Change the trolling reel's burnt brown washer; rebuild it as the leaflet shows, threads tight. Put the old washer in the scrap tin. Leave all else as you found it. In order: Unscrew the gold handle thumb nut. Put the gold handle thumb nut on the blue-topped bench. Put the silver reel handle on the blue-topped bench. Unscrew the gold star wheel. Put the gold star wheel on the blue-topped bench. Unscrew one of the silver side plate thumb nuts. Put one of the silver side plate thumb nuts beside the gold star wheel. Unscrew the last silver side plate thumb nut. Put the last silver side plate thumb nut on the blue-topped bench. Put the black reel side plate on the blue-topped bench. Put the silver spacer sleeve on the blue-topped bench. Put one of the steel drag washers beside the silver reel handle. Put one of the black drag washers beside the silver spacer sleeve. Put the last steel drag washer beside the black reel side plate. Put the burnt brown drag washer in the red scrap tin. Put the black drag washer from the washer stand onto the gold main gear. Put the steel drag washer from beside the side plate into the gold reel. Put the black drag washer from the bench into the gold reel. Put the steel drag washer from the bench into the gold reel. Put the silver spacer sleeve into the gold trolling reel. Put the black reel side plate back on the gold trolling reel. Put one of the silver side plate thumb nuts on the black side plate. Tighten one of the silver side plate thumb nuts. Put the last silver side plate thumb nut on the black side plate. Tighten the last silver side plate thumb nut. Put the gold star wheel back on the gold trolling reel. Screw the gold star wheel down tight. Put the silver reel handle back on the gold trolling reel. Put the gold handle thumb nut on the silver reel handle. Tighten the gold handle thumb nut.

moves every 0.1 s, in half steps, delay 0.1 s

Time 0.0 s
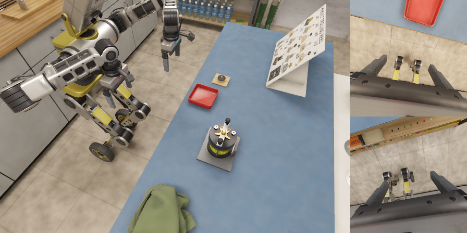C553 R443659398500600500458500409110e383616360 L494660451500600500458500409110e488617522

hold
R500496500 L500496500
R500486500e500486500 L500486500e500486500
R500472500e500470500 L500472500e500470500
R500460500e500460500 L500460500e500460500
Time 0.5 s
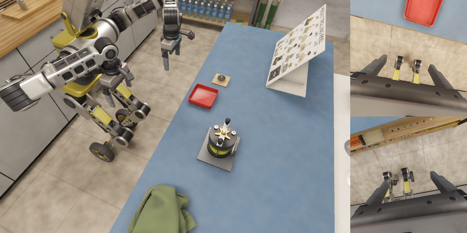C553 R443656398500600500458500409110e383614360 L494658451500600500458500409110e488616522

R500452500e500458500 L500452500e498456500
R500450500e500456502 L500448500e498456498
R500456500e500458500 L500454500e500460500
R500460500e500460500 L500462500e500460500
